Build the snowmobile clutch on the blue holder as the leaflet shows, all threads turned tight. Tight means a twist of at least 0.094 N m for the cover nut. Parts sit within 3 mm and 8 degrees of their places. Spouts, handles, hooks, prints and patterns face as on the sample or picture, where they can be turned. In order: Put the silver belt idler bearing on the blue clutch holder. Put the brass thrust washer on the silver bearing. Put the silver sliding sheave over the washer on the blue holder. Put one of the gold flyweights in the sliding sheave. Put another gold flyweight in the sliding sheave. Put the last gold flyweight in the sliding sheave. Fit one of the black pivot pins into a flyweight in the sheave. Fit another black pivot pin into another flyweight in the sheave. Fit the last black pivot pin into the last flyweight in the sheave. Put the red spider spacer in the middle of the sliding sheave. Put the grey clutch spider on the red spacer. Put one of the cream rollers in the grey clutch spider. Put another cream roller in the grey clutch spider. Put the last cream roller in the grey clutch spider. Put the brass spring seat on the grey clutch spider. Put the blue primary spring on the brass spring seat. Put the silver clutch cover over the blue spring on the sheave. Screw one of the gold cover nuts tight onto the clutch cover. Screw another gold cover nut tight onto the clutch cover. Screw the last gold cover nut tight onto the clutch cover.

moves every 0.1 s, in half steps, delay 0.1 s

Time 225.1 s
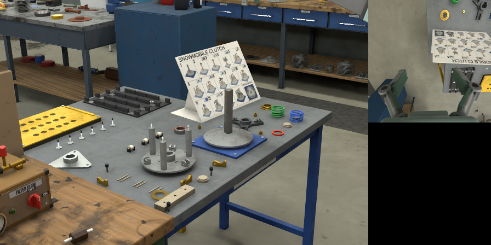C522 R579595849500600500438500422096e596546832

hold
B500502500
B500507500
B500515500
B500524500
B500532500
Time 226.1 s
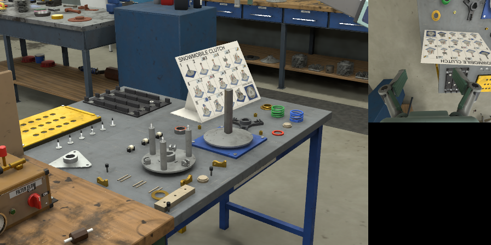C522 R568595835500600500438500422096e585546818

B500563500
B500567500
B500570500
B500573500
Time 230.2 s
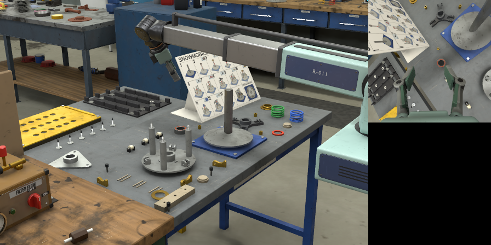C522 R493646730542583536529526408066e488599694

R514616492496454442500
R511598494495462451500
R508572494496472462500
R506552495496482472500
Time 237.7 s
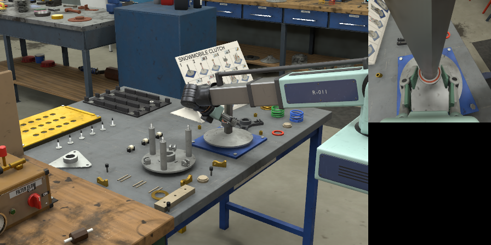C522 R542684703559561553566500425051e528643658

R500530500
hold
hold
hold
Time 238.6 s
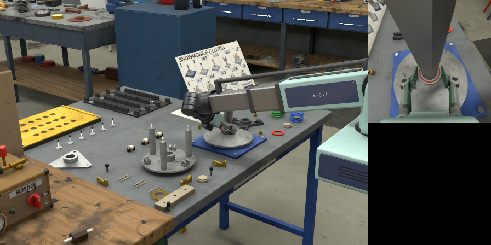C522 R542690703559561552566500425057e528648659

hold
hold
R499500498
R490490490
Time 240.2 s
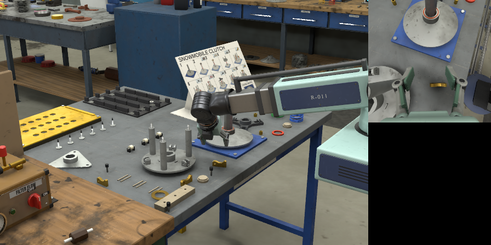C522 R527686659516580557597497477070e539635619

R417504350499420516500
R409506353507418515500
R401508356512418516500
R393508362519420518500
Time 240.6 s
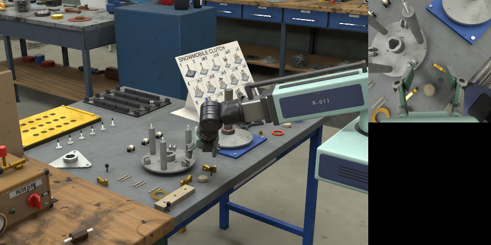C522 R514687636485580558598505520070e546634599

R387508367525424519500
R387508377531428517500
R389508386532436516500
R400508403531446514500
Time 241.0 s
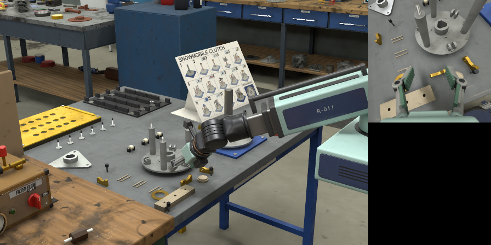C522 R498688615455570556582507557070e547639583

R413508421527456512500
R435508442523466510500
R453506458516476508500
R472504476
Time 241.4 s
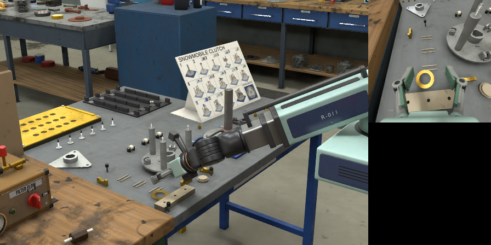C522 R484689603438558553566501575070e543646573

hold
R495500496
hold
hold
R503518500
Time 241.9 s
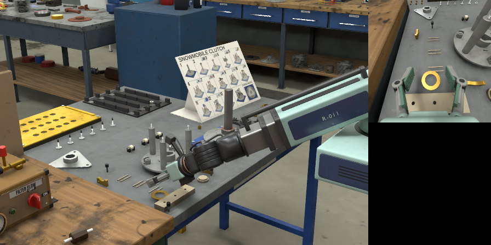C522 R482689601435556552562500578070e542648572

R504536499
R506552498
R504558499
R504550499
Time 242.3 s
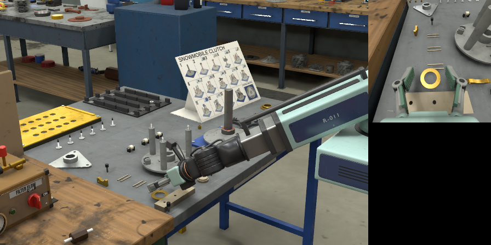C522 R483694601435556552562500578070e542651571

R502540499
hold
R500512500
hold
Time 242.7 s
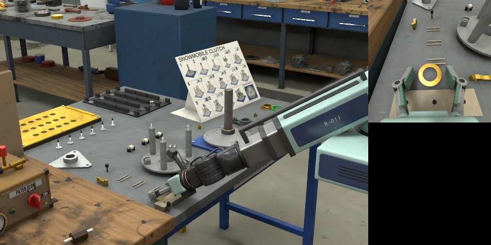C522 R483700601435556552562500578070e542657571

hold
hold
R500500500500500500473
hold
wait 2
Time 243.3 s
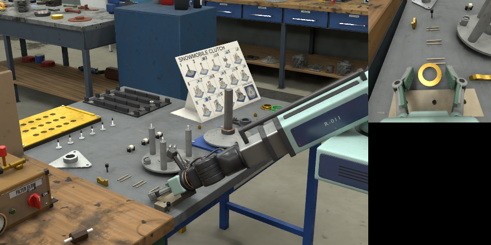C522 R483701601435556552562500578068e542657571

hold
hold
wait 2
R501482502
R505462506499502498500
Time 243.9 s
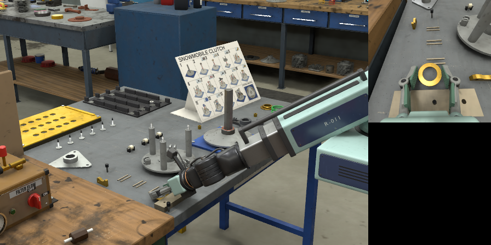C522 R483701601435556552562500578053e542657571

R516438528496506498500
R530422552494514495500
R548416582491522495500
R561414605489528493500
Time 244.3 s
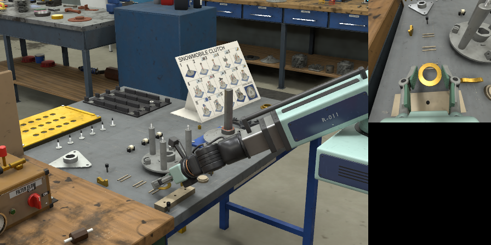C522 R485691605438558553566501576053e543650574

R571416622489534493500
R576418628489536493500
R579418631489540493500
R579420631492540493500
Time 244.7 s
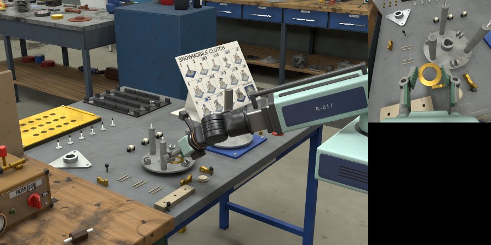C522 R496678624450564559578503563053e548636585

R580420633492540493500
R580422633495540494500
R581424634496542495500
R580426636499542496500
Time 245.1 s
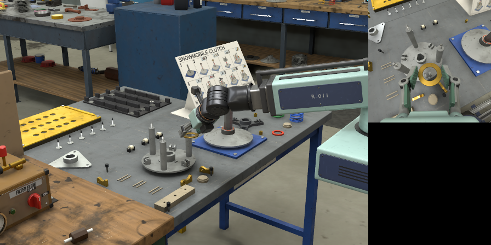C522 R509666644466568564589502545053e551624598

R581428637502544496500
R582430639505544496500
R582434639506544498500
R583438640509544498500
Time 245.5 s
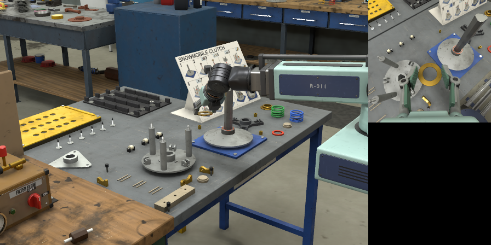C522 R521655666482569570597501524053e553615613

R583444643509544498500
R582452642512542499500
R575466629512538499500
R565478614513534500500
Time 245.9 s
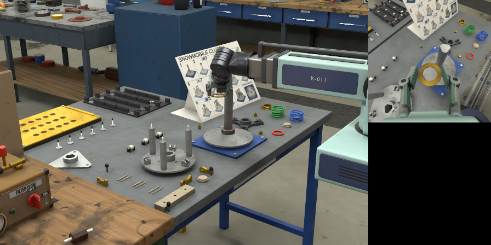C522 R534646688499566575600500501053e555609629

R552490586512526499500
R536498563509520498500
R521502537
R510502520503506500500
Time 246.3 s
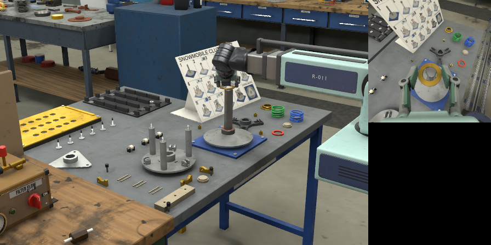C522 R542644701511562578599500487053e555608640

hold
hold
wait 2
R499508498
R499516498498500501500
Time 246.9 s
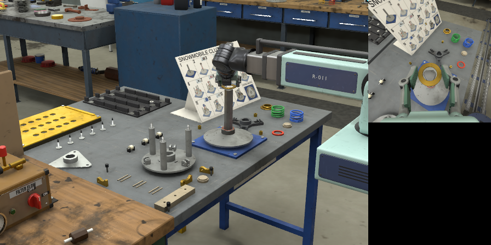C522 R543645703512562578599500485053e555609643

R499524498
R500528500
R500542500
R500558500
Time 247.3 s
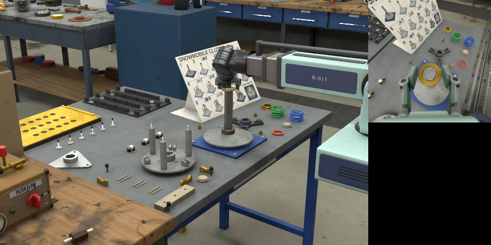C522 R543647703511562578599500485053e555611643

R500580500
R500598500
R500608500
R500612500
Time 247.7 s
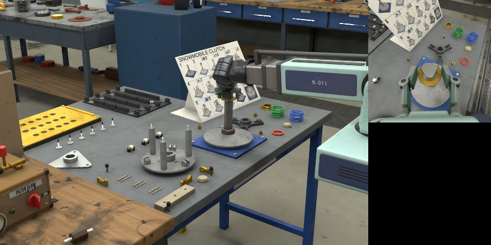C522 R543658703512562578599500485053e555620643

R500610497
R500604497
R499588498
R500566500
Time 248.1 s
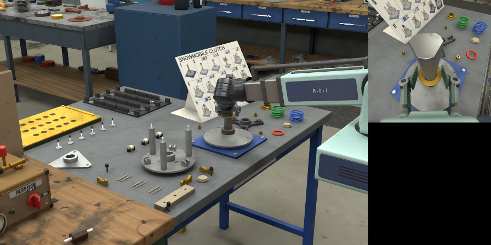C522 R543676703511562578599500485053e555634643

R500546500
R502532499
hold
hold
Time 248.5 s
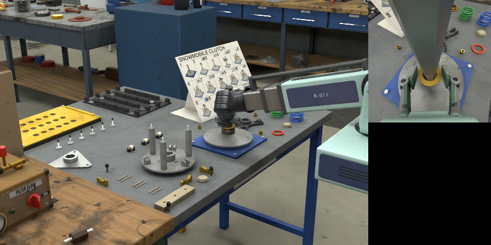C522 R543685703511562578599500485053e555642643

hold
hold
R500500500500500500512
hold
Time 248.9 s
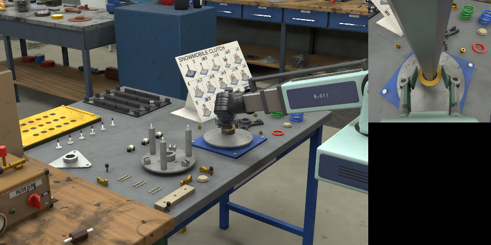C522 R543686703511562577599500485053e555643643

hold
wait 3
R499498498
R498488484
R494474466
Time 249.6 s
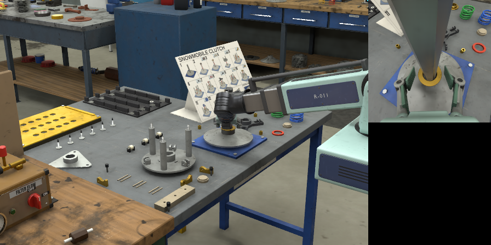C522 R543686703511562577599500485065e555643643

R488450436
R479432410498504501500
R453428390492514506500
R427438382486528511500
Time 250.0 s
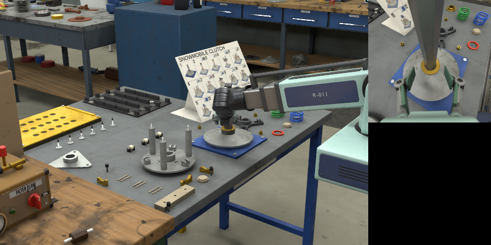C522 R541678693512562577599501484065e554637636

R394462390477544516500
R367486400472558519500
R350506411471570518500
R341516418472578516500
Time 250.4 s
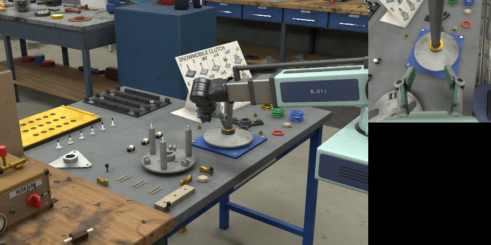C522 R525672676522572566592506462065e538628627

R343520422476580511500
R348520425481578507500
R366518434484570502500
R386516447489560499500
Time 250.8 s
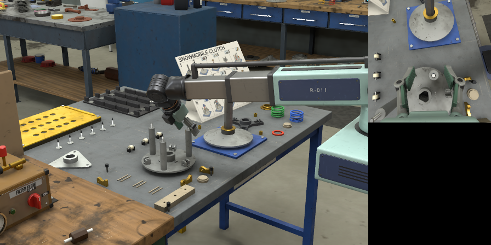C522 R502675663540581543569504427065e505626629

R414512461493546498500
R438508472495532496500
R465504484
R481502492497510500500
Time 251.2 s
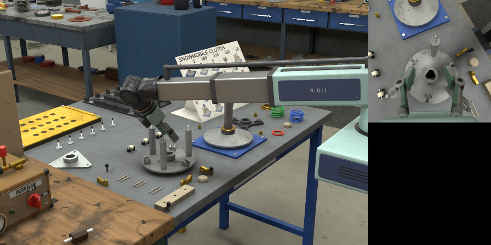C522 R488677657550582528549500413065e484627632

hold
hold
hold
hold
R503520500500498500495
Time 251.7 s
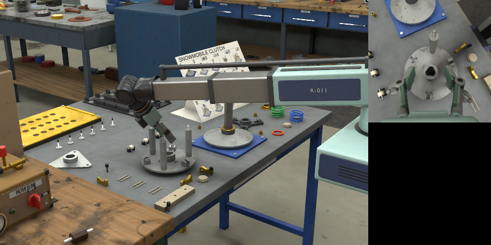C522 R486677656551582526546500411065e481627633

R504538499
R503560498
R503568498
R500570497
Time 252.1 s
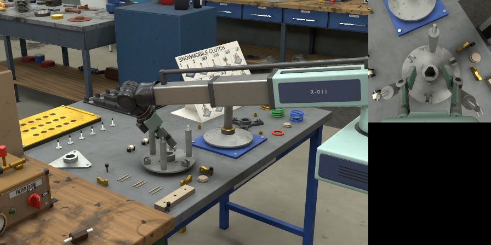C522 R487683656551582527547500412060e481631632

R500564500
R500554500
R500540500
R500524500501500502500
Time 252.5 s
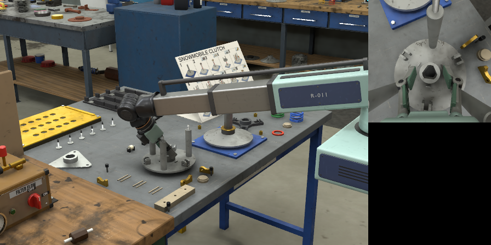C522 R487692656551582527547500412060e481640632

hold
hold
hold
R500500500500500500460
R500500500500500500460
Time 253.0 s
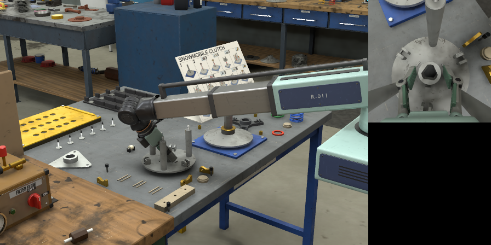C522 R487695656550582527547500412060e481643632

R500500500500500500460
R500500500500500500460
R500500500500500500490
R500500500500500500490
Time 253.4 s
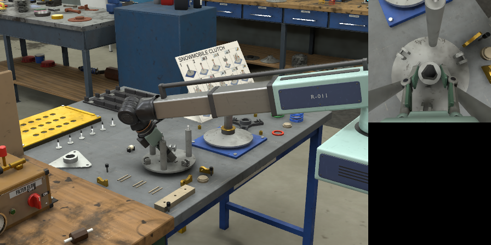C522 R487695656550582527547500412047e481643632

R500500500500500500490
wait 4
R500486500
R500468500
R500440500
R504414502
R509396505
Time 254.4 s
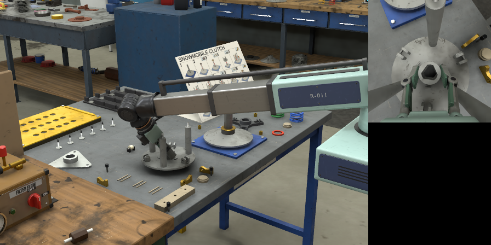C522 R487690656550582527547500412047e481640632

R517394515
R532394526501498502500
R547398537
R560398548
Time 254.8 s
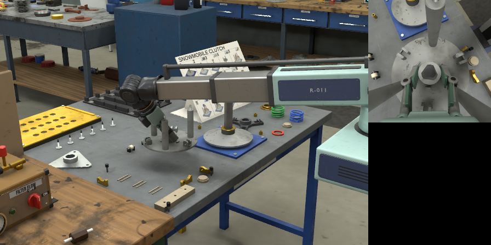C522 R490675659550582527547501412047e484627633

R567396554503498500500
R572394561
R577398564503498500500
R580402567
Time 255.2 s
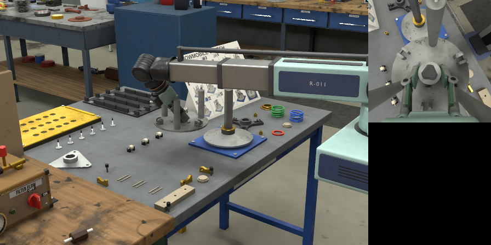C522 R500660667549583528548501412047e494614640

R584408569
R588412571502498499500
R590418574
R594428576
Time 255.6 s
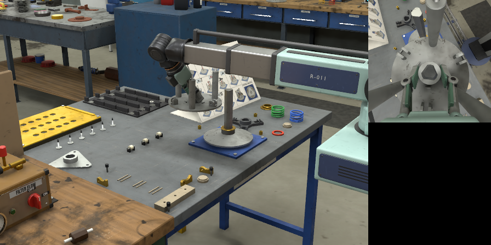C522 R513646679548583529549502413047e506601648

R598438581
R599450583500502497500
R598460581
R589472573499502496500
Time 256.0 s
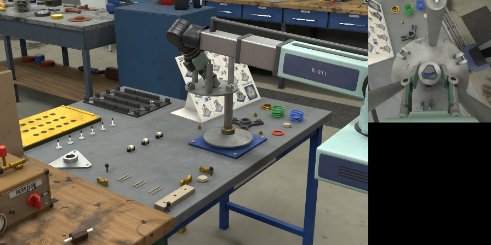C522 R528638691548583529549501413047e519594659

R577482564
R561488549
R543492535
R526494520499500498500
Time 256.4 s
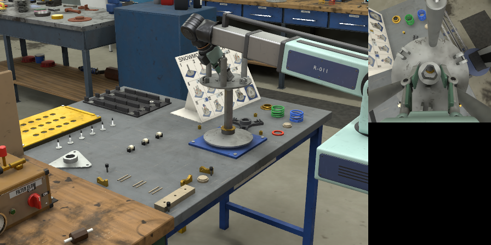C522 R541636701550582528549500413047e530592668

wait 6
R500492497
hold
hold
R499500498
